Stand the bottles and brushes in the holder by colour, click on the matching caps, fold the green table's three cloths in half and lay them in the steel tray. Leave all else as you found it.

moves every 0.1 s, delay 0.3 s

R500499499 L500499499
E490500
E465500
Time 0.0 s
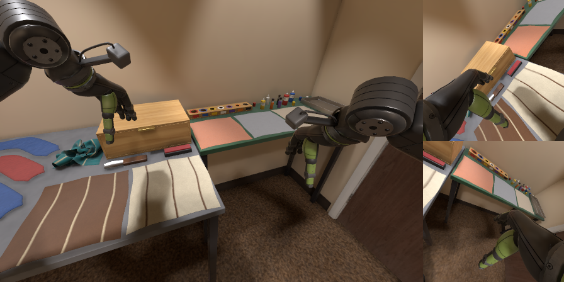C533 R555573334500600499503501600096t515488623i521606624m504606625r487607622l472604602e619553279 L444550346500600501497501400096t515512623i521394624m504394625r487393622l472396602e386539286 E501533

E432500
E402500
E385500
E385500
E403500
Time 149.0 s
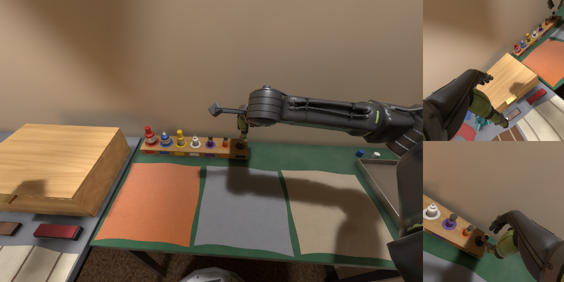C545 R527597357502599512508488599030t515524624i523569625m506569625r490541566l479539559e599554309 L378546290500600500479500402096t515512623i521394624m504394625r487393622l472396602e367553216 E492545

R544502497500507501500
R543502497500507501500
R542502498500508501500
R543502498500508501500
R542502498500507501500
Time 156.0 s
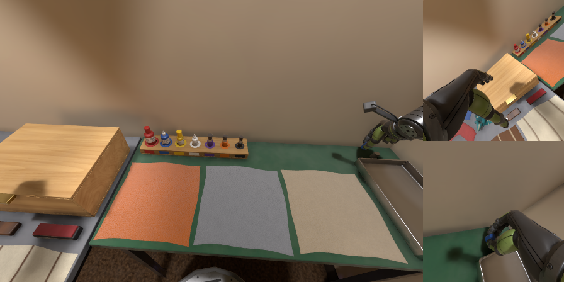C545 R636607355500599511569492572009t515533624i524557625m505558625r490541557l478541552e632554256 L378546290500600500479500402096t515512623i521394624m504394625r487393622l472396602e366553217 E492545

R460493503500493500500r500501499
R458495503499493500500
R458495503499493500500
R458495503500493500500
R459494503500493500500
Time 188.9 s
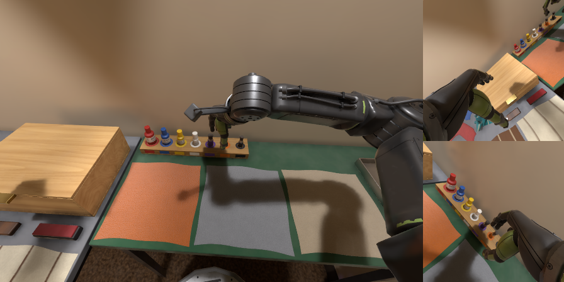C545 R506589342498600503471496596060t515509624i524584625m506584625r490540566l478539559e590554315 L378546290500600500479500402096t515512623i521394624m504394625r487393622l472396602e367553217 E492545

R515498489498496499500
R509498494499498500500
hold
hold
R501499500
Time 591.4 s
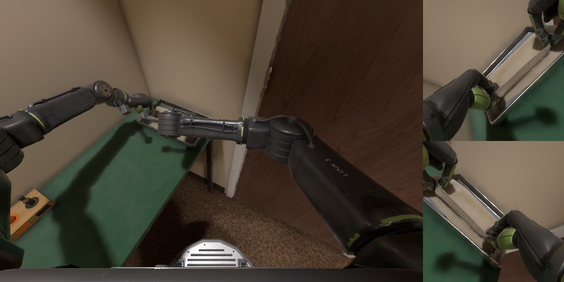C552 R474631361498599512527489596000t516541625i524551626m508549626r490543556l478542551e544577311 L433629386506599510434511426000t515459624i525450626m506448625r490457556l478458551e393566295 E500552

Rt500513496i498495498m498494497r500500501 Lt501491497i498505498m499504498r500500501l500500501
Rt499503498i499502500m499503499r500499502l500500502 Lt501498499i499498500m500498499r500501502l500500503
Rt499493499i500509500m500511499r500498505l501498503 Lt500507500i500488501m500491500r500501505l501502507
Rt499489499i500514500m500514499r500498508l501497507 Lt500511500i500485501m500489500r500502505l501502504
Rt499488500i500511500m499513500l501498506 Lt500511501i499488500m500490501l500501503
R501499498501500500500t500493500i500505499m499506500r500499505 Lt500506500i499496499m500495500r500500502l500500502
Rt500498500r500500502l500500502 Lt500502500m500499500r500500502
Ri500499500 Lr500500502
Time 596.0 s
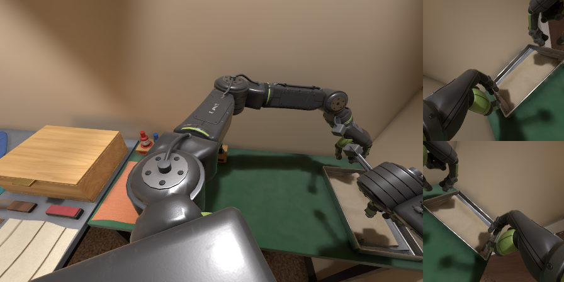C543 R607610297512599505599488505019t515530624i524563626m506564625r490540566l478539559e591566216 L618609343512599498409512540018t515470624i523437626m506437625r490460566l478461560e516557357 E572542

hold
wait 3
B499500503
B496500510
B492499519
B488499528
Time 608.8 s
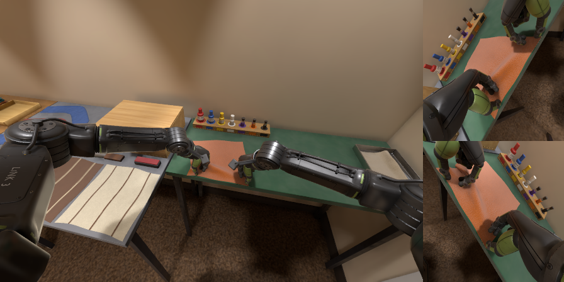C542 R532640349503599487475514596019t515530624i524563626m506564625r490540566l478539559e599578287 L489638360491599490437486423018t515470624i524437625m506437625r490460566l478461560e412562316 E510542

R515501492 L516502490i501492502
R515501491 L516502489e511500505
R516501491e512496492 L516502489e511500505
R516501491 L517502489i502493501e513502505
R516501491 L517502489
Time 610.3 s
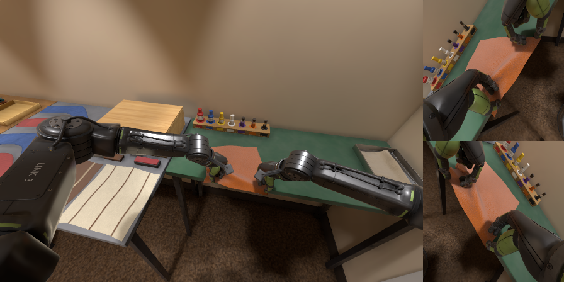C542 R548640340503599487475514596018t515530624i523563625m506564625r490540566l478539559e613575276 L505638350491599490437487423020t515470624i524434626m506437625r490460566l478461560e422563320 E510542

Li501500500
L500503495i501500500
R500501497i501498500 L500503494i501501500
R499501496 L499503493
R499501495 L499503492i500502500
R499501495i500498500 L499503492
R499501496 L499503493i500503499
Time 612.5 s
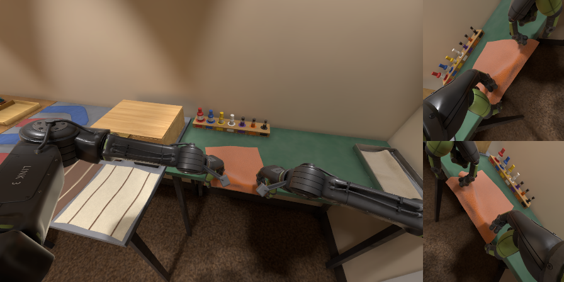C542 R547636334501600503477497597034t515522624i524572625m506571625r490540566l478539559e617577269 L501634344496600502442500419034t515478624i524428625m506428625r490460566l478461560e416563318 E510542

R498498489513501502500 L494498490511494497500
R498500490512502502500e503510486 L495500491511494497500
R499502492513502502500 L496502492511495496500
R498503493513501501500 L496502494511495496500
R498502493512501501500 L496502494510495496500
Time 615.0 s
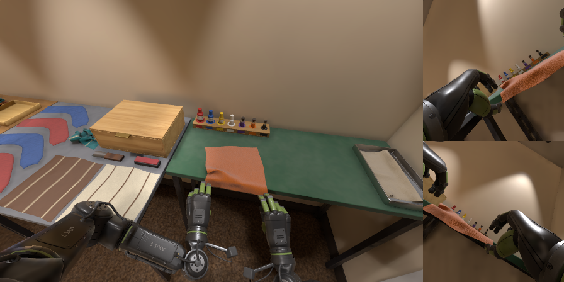C542 R544643324496534594498406534034t515522624i524571625m506571625r490540566l478539559e608612244 L495640336503550587497587450034t515478624i524429625m506429625r490460566l478461560e422611296 E510542

hold
R500499499
hold
hold
R499499500 L499500500
L498500501
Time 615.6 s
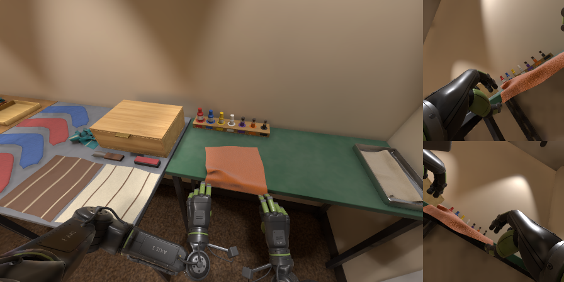C542 R543643324496532595499405532034t515522624i524571625m506571625r490540566l478539559e606613244 L495640336503547588499588453034t515478624i524429625m506429625r490460566l478461560e422614294 E510542

hold
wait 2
R500499501t500488500i500512500m500513500 L500500501t500512500i500488500m500487500
R500499503t500486500i500514500m500515500 L501501503t500514500i500486500m500486500e499503496
R500499504m500512500 L501501504e499505494
R500499503 L501502505e499504495
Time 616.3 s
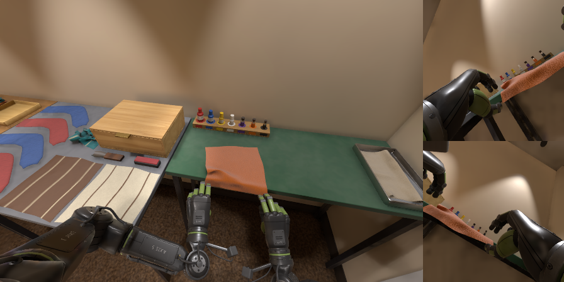C542 R543643325496532595499405532034t515522624i524572625m506571625r490540566l478539559e606613244 L495641337503547588499588453035t515478624i524428625m506428625r490460566l478461560e422613294 E510542

R501498503501500500500 L501502505
R501498504 L501501505
R501498504 L501501505
R500498504 L501501505
R500499503 L501501504
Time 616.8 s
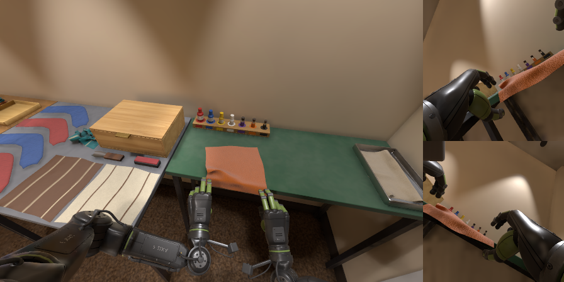C542 R544642327496531595499405531062t515508624i524585625m506585625r490540566l478539559e606613245 L495642339503547588498588453062t515492624i524415625m506415625r490460566l478461560e422615292 E510542

R500499503 L501501504
R501499502 L501501503
R501498502 L500500503
R501498505 L501500505
R501499508 L501500509
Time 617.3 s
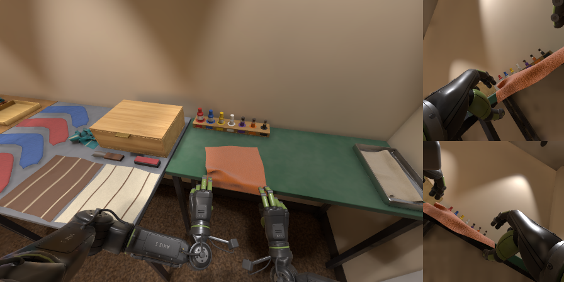C542 R544642329496531595499405531062t515508624i524585625m506585625r490540566l478539559e606613246 L496643342503547588499588453062t515492624i524415625m506415625r490460566l478461560e423615293 E510542

R502499510 L502499511
R502499511 L502499512
R502499512 L502499513
R502499512 L502499513
R503499510 L502498511
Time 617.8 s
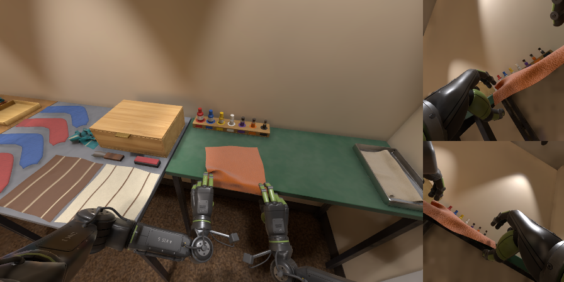C542 R545642333496531595499405531062t515508624i524585625m506585625r490540566l478539559e605612247 L497643347503547588499588453062t515492624i524415625m506415625r490460566l478461560e424614293 E510542

R502498508 L502499508e504497505
R501498507 L502499507
R501499505 L501499506
R500499502
hold
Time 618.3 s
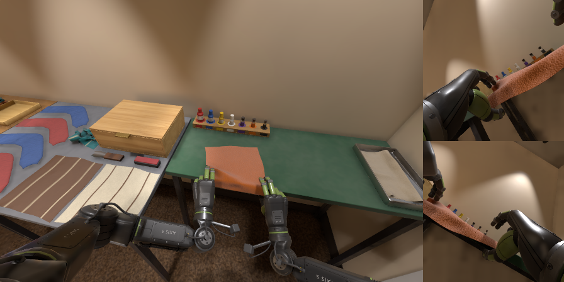C542 R547642339496531595499405531062t515508624i524585625m506585625r490540566l478539559e604612250 L498644353503547588499588453062t515492624i524415625m506415625r490460566l478461560e426613296 E510542

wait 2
R500499500
L500498500
R500498499 L500495500
R499496499 L499494500
R499496499 L499494499
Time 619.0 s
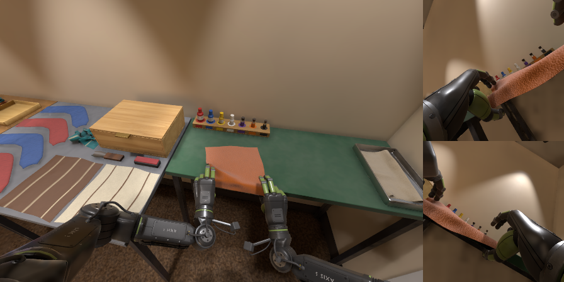C542 R547642341496531595499405531062t515508624i524585625m506585625r490540566l478539559e604612251 L499643355503547588499588453062t515492624i524415625m506415625r490460566l478461560e426613296 E510542

R499495498 L499494497
R500494498 L499495495
R500494497t501502500 L499495494
R499493497t500503500 L498494494
R499493497t500503500 L498492495
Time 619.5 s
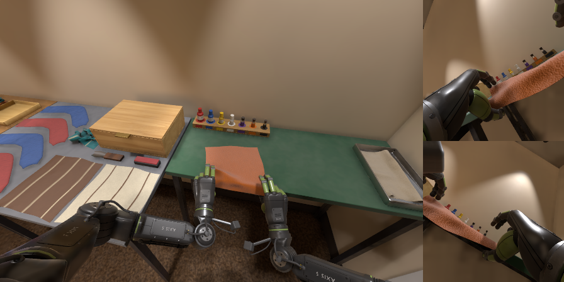C542 R547641340496531595499405531063t515507624i524585625m506585625r490540566l478539559e605612251 L499641354503547588498588453062t515492624i524415625m506415625r490460566l478461560e425612297 E510542

R499493497t500501500 L498492495
R499493497 L499492496
R499494497 L499491497
R499494497 L499491498
R499494498 L500493498
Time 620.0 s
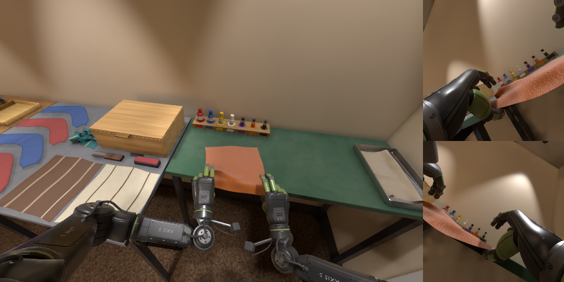C542 R547638339496531595499405531061t515509624i524585625m506585625r490540566l478539559e606611250 L498638352503547588499588453062t515492624i524415625m506415625r490460566l478461560e424612296 E510542

R499495499 L500495498
R500497499
L499498500
Le501498503
R499499499e500498503
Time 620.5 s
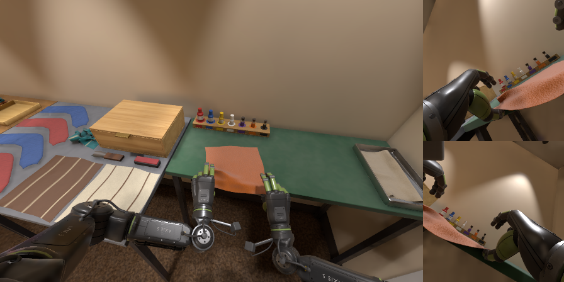C542 R546635338496531595499405531061t515509624i524585625m506585625r490540566l478539559e607610249 L498634351503547588499588453062t515492624i524415625m506415625r490460566l478461560e423611297 E510542

hold
hold
hold
hold
hold
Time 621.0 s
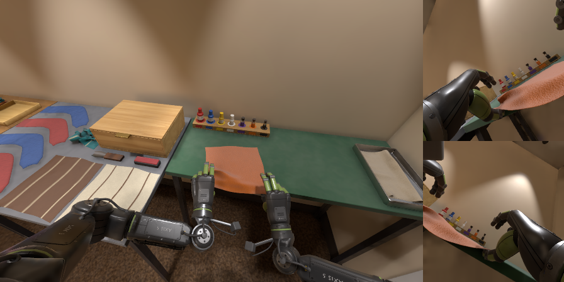C542 R546635338496531595499405531061t515509624i524585625m506585625r490540566l478539559e607609250 L498634351503547588499588453062t515492624i524415625m506415625r490460566l478461560e423610297 E510542

R499498499
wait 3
Rt500505500i500494500m500495500 Lt500493500i500506500m500505500
R500500499
Rt500505500i500494500m500495500 L500500499m500505500
Rt500504500i500495500m500495500 Lt500496500i500505500m500505500
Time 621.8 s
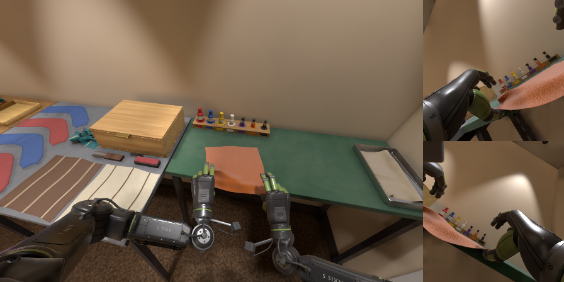C542 R546635338496531595499405531061t515509624i524585625m506585625r490540566l478539559e607609250 L498634351503547588499588453062t515492624i524415625m506415625r490460566l478461560e423611297 E510542

Rt500504500i500495500m500495500 Lt500496500i500505500m500505500
Rt500504500i500495500m500495500 Li500505500m500505500
Rt500504500i500496500m500495500 L499499499t500496500i500504500m500505500
Rt500504500i500496500m500495500 Lt500496500i500504500m500505500
Rt500504500i500496500m500495500 Lt500496500i500504500m500505500
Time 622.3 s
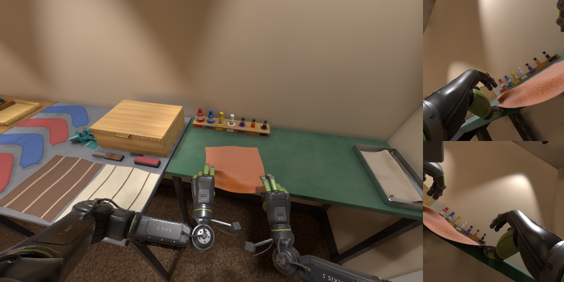C542 R546635338496531595499405531045t515516624i524576625m506577625r490540566l478539559e607610250 L498635351503547588499588453044t515483624i524424625m506423625r490460566l478461560e423611297 E510542

Rt500504500i500496500m500495500 Lt500496500i500504500m500505500
Rt500504500i500496500m500495500 Lt500496500i500504500m500505500
Rt500504500i500496500m500495500 Lt500496500i500504500m500505500
Rt499504500i500496500m500495500 Lt500496500i500504500m500505500
Rt499504500i500496500m500495500 Lt500496500i500504500m500505500
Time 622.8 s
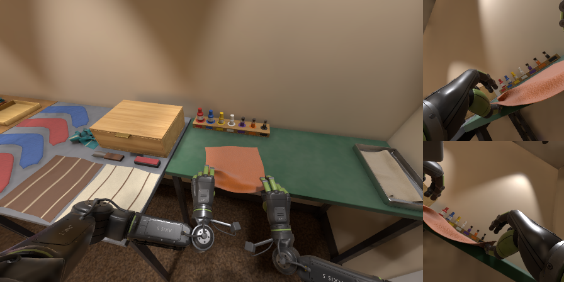C542 R546635338496531595499405531032t515522624i524569625m506569625r490540566l478539559e607610250 L498635351503547588499588453032t515478624i524430625m506431625r490460566l478461560e423611297 E510542

Rt500505500i500496500m500495500 Lt500496500i500504500m500505500
Rt500505500i500496500m500495500 Lt500496500i500504500m500505500
Rt500505500i500496500m500495500 Lt500495500i500504500m500505500
Rt500505500i500496500m500495500 Lt500496500i500504500m500505500
Rt500505500i500496500m500495500 Lt500495500i500504500m500505500
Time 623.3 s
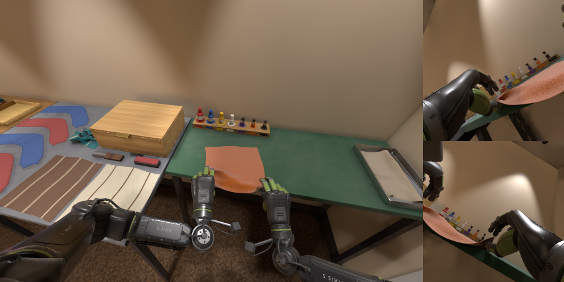C542 R546635338496531595499405531019t515528624i524563625m506561625r490540566l478539559e607610250 L498635351503547588499588453019t515472624i524436625m506439625r490460566l478461560e423611297 E510542

Rt500505500i500496500m500495500 Lt500495500i500505500m500505500
Rt500505500i500496500m500495500 Lt500495500i500505500m500505500
Rt500505500i500496500m500495500 Lt500495500i500505500m500505500
Rt500505500i500496500m500495500 Lt499495500i500505500m500505500
Rt500505500i500495500m500495500 Lt499495500i500505500m500505500
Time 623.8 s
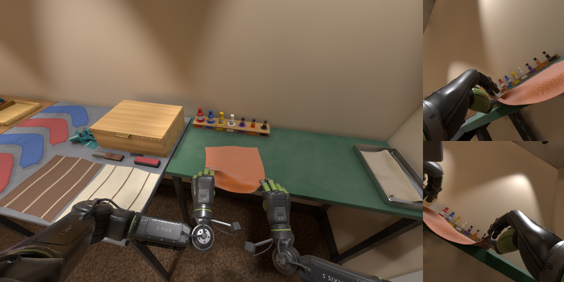C542 R546635338496531595499405531005t515535624i524557625m506553625r490540566l478539559e607610250 L498635351503547588499588453005t515465624i524443625m506447626r490460566l478461560e423611297 E510542

Rt500506500i500495500 Lt499494500i500505500
Rt500506499i500495499 Lt500492499i500506499
Rt500507499i500495499 Lt500494498i499503499m500504498
Rt500505498i499497499m500496498 Lt500489496i498505498m499507496r500500499l501500499
Rt500510497i498496499m500494497r500500498l501500499 Lt500484494i497507497m499509495r500500497l501500497
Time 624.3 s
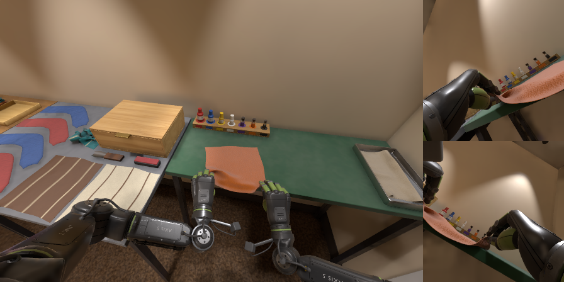C542 R546635338496531595499405531000t515540625i524551626m506549627r490540566l478539559e607610250 L498635351503547588499588453000t516462626i525449626m506450627r490460566l478461560e423611297 E510542

Rt501515495i497494498m499492496r500500497l501500497 Lt501483494m499509495
Ri498495498 Lr500500497l501500497
R499500499i498494498r500500497l501500497 L500500498r500500497l501499497
R499501499m499493496r500500497l501501497
R500501499 L499501498r500500497l500500498
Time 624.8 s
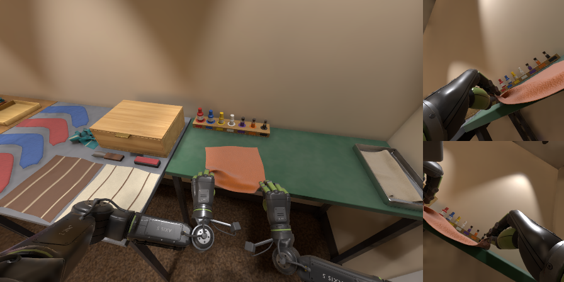C542 R546635338496531595499405531000t515541625i524549625m507548626r490540564l479539558e607610250 L498635351503547588499588453000t515462626i524449626m507450627r490460563l479461557e423611297 E510542

R500501498t501514495r500500497l500500498 L499501498r500499497l500500498
R500502498l500500498 L499501498l500500498
R500502499r500501497l500500498 L500501498r500499498l500499498
R500501499l500501498 L500501498r500499498
R500501499r500501498 L500501499l500499499
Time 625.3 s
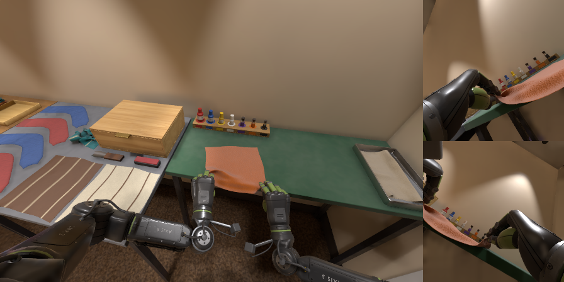C542 R546636338496531595499405531000t515542625i524550626m506548626r490540560l479540554e607610250 L498636350503547588499588453000t516462626i524449626m507450627r490460559l479461553e423611297 E510542

R500501499r500501498l500501499 L500501498r499499499l500499499
R499501499l500501499 L500501498r499499499
R499501498r500501499 L499501498l500499499
R500501498r499502499 L499501498r500499499
R500501499l500501500 L499501498
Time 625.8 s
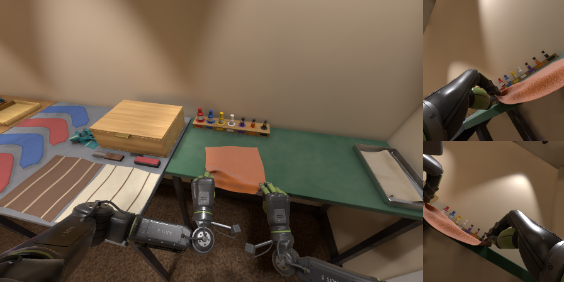C542 R547638338496531595499405531000t515542625i524550626m506548626r490541557l478541551e607610250 L498637350503547588499588453000t516462626i524449626m507450627r490458557l478459551e423612296 E510542

R500501499 L500501498
R499501499 L500501498
R499502499 L499501498
R500502499 L499501498
R500501498
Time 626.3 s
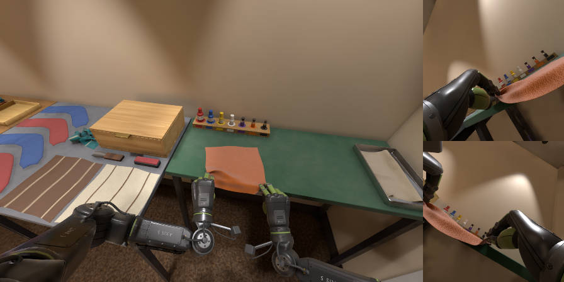C542 R547639337496531595499405531000t515542625i524550626m506548626r489543556l478542551e606611249 L498638349503547588499588453000t516462626i524449626m507450627r490457556l478458550e423612296 E510542

L500501498
R500501499 L500501498
R500502499 L500501498
hold
R499501499 L499501498
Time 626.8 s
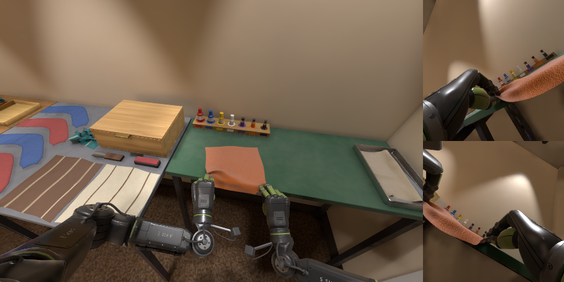C542 R547640337496531595499405531000t515542625i524550626m506548626r489543556l478542551e606611249 L498639349503547588498588453000t516462626i524449626m507450627r490457556l478458550e423613295 E510542

R499501499
hold
R500499499
R500499499
hold
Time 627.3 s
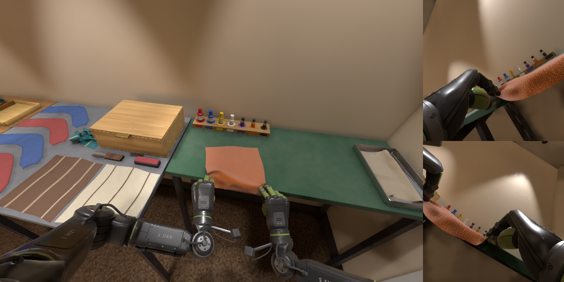C542 R547641337496531595499405531000t515542625i524550626m506548626r489543556l478542551e606612249 L498640348503547588499588453000t516462626i524449626m507450627r490457556l478458550e424613295 E510542

R500499499
R501499497
R503500496
R504500495
R504500494
R504500494
R504500494
R504500495
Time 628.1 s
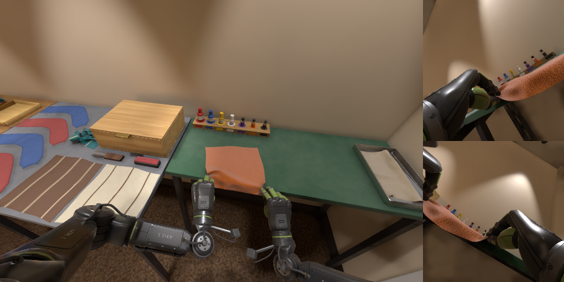C542 R548642335496531595499405531000t515542625i524550626m506548626r489543556l478542551e606611248 L498640348503547588499588453000t516462626i524449626m507450627r490457556l478458550e424613295 E510542

R503500495
R502500496
R502499497
hold
hold
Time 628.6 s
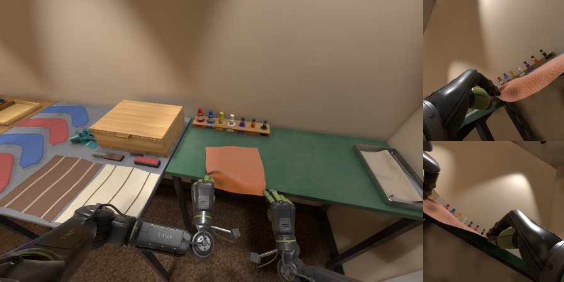C542 R551642333496531595499405531000t515542625i524550626m506548626r489543556l478542551e608610246 L498640348503547588499588453000t516462626i524449626m507450627r490457556l478458550e424613295 E510542

hold
hold
R499499498
R499499496
R499499496
R499499496
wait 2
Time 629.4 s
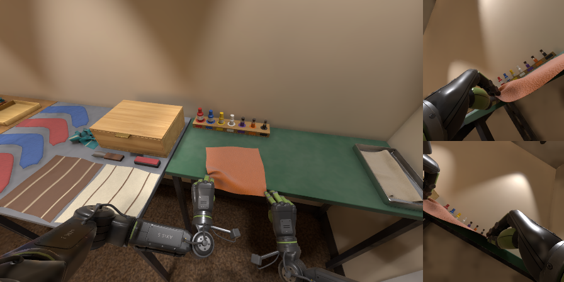C542 R551642332496531595499405531000t515542625i524550626m506548626r489543556l478542551e609610245 L498640348503547588499588453000t516462626i524449626m507450627r490457556l478458550e424613295 E510542

R499499499
hold
Ri498494498m499494496
Rt500505498i500501500m500502499r500499502l500499501
Rt500488500i501516501m501517500r500499504l501498505
Rt500477500i501525501m501526500r501497507l501497506
Rt500474499i500523500m500523500r500498508l501498506
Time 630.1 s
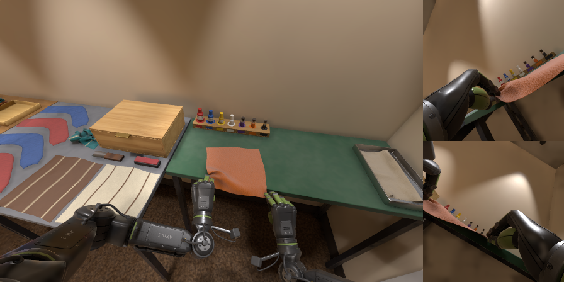C542 R551642331496531595499405531000t515542625i524550626m506548626r489543556l478542551e609610245 L498640348503547588499588453000t516462626i524449626m507450627r490457556l478458550e424613295 E510542

Rt500484499i499515498m499514499r500499505
Rr500500502
Ri500502499r500500501l500500502
Rr500500501
hold
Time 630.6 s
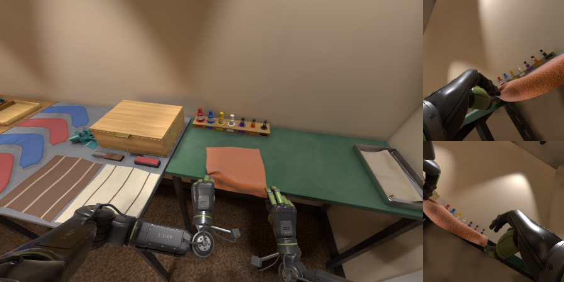C542 R551642331496531595499405531042t515518624i524575626m506575625r490540565l479539558e609610245 L498640348503547588499588453000t516462626i524449626m507450627r490457556l478458550e424613295 E510542

hold
hold
hold
hold
R500499500
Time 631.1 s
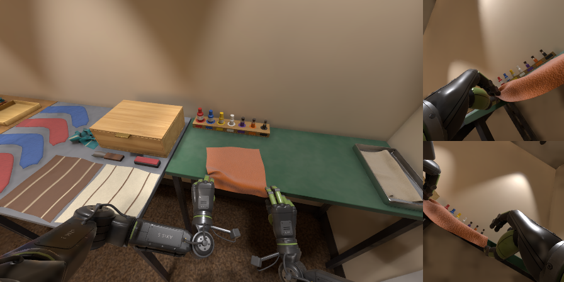C542 R551642331496531595499405531044t515517624i524576625m506576625r490540566l478539560e609610245 L498640348503547588499588453000t516462626i524449626m507450627r490457556l478458550e424613295 E510542

R500500501
hold
R499500501
R499500501
R500500502
R500500502
R500500501
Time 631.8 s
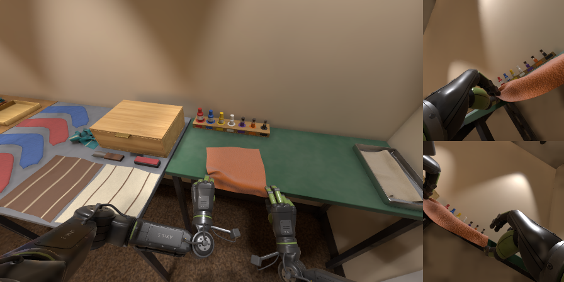C542 R551643332496531595499405531044t515517624i524576625m506576625r490540566l478539560e608610245 L498640348503547588499588453000t516462626i524449626m507450627r490457556l478458550e424613295 E510542

R500500500
hold
hold
R497500500t500494500i500506500m500506500
R495501501t500493500i500507500m500507500
R494502501
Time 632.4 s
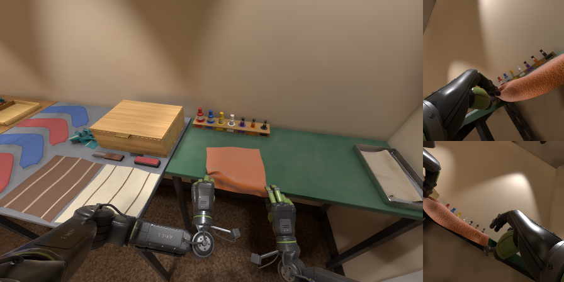C542 R551643333496531595499405531044t515517624i524576625m506576625r490540566l478539560e608611246 L498640348503547588499588453000t516462626i524449626m507450627r490457556l478458550e424613295 E510542

R494502501
R495501501
R496501502
R496500503
R496499504
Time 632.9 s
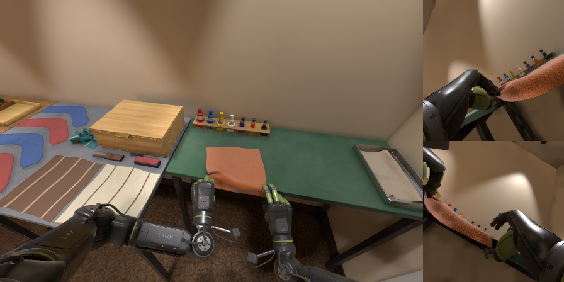C542 R549645334496531595499405531058t515510624i524583625m506583625r490540566l478539560e606612247 L498640348503547588499588453000t516462626i524449626m507450627r490457556l478458550e424613295 E510542

R496499506
R497500508
R498499510
R498498510e497499509
R499498509
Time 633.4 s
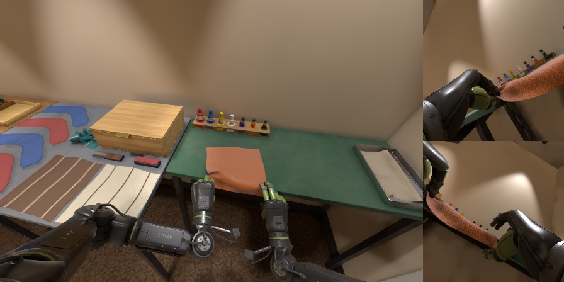C542 R547645336496531595499405531058t515510624i524583625m506583625r490540566l478539560e604613248 L498640348503547588499588453000t516462626i524449626m507450627r490457556l478458550e424613295 E510542

R500498507
R500497504
R500496501 L500499499
R499495499
R499494498
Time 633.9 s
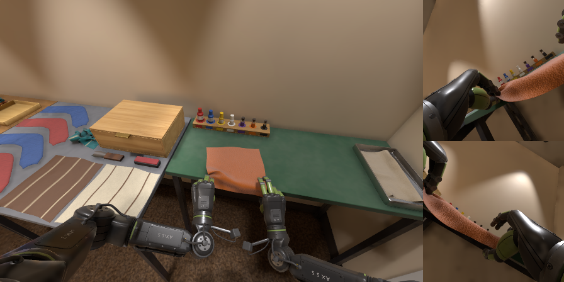C542 R546645342496531595499405531058t515510624i524583625m506583625r490540566l478539560e602613252 L498640348503547588499588453000t516462626i524449626m507450627r490457556l478458550e424613295 E510542

R499494496
R499494494
R499494493
R499493494t500501500
R498492495
